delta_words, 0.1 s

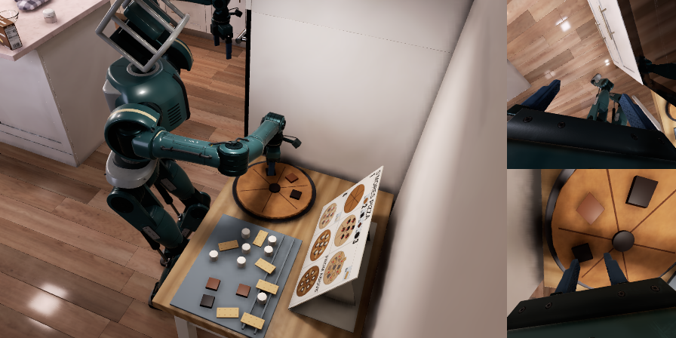R 95 1113 1149, -1 100 0, 5 0 -100, 45. L -102 912 1639, 1 100 0, 45 0 -89, 110. Base. Camera 1176, 2 70 71, 100 -3 0

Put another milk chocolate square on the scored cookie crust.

R left 19 near 47 cw 11 L right 0 B500500500
